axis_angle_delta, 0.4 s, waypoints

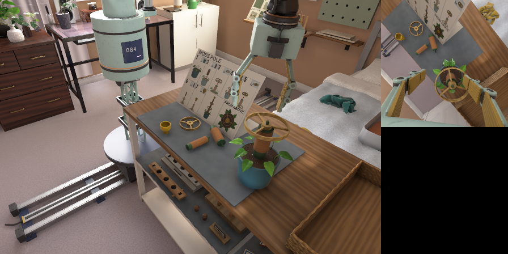R 995 -8 302, -4 -2 -100, 74 67 -4, 125. Camera 1377 -596 698, -62 51 -60, 62 78 2

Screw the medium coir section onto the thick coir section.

position: -4.7 0.7 -0.5; rotation: 0.04 0.13 0.99 33.0; gripper: 9.8
